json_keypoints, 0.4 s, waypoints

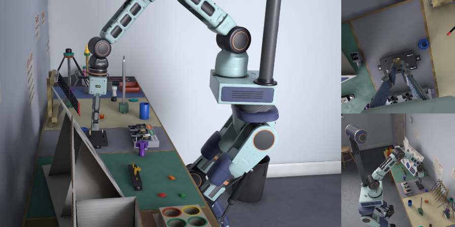R 551 227 803, 6 2 -100, 16 -99 -1, 16. Base. Camera 346 1745 1322, -4 -95 -30, -100 3 4
{"arm": {"points": [543.5, 224.9, 922.7, 548.3, 244.6, 803.0, 554.1, 209.4, 802.8]}, "base": [0.0, 0.0, 0.000]}

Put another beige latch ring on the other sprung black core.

{"arm": {"points": [486.5, 194.1, 952.9, 489.3, 208.9, 833.1, 493.9, 181.4, 833.0]}}
